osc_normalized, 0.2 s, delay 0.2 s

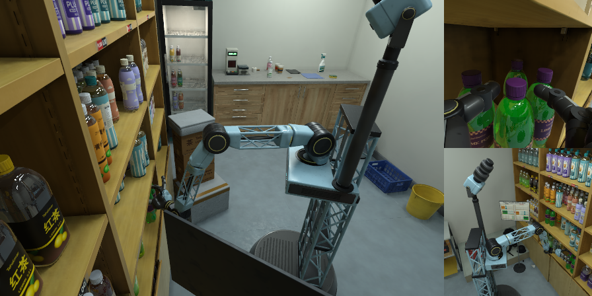R 927 182 860, 91 -41 0, -41 -91 0, 50, tips 0 -39 175, 30 117 163, 0 35 178, -30 116 164. Base. Camera 274 1145 1832, 19 -83 -52, -97 -24 3

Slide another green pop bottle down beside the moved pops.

[-0.177, 0.075, -0.002, 0.000, 0.000, 0.000, 0.14, 0.000, -0.024, 0.000, 0.000, 0.000, 0.000, 0.000, 0.021, 0.000, 0.000, 0.007, -0.010, 0.000, 0.000, 0.000]
